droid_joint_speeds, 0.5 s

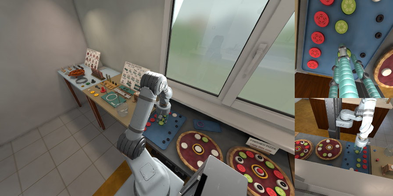R joints 14 67 31 110 -11 44 -67, 268 -387 63, 0 0 -100, -44 -90 0, 42. Torso joints 735. Base. Camera -4 104 761, 51 -59 -63, -76 -65 0

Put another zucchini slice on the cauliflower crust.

[0.15, 0.53, -0.25, 0.42, 0.06, -0.21, -0.01, 0.68, 0.000, 0.000, 0.000, 0.000]
